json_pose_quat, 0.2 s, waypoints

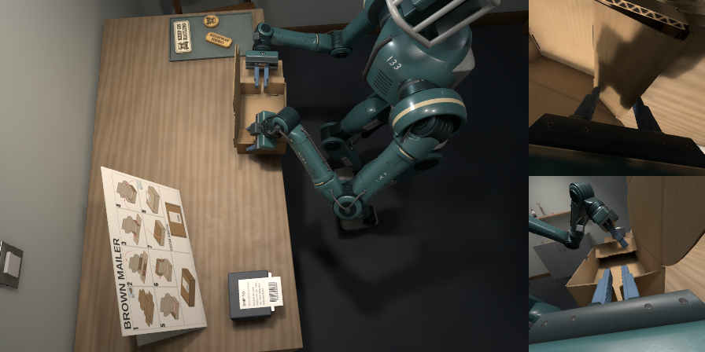R 464 -96 930, 11 99 -6, 99 -11 3, 18. L 513 107 923, 48 -24 -84, 9 97 -22, 57. Base. Camera 519 760 2083, -3 -41 -91, -100 8 0
{"right": {"position": [0.464, -0.096, 0.930], "rotation": [0.450, -0.535, -0.495, -0.517], "gripper": 0.018}, "left": {"position": [0.513, 0.107, 0.923], "rotation": [0.252, 0.015, 0.960, -0.119], "gripper": 0.057}, "base": [0.000, 0.000, 0.000]}

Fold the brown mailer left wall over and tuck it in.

{"right": {"position": [0.464, -0.096, 0.921], "rotation": [0.451, -0.540, -0.496, -0.509], "gripper": 0.019}, "left": {"position": [0.517, 0.114, 0.895], "rotation": [0.252, 0.033, 0.966, -0.038], "gripper": 0.038}}
